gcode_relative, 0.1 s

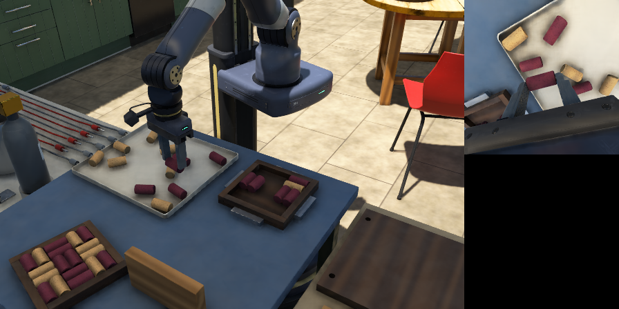R 242 -521 94, 1 0 -100, -99 -11 -1, 47. Base. Camera 1019 -954 692, -65 51 -56, 63 77 -3

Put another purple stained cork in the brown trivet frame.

G91 G1 X20.0 Y9.7 Z0.4 A-0.1 B0.1 C0.8 S42.2
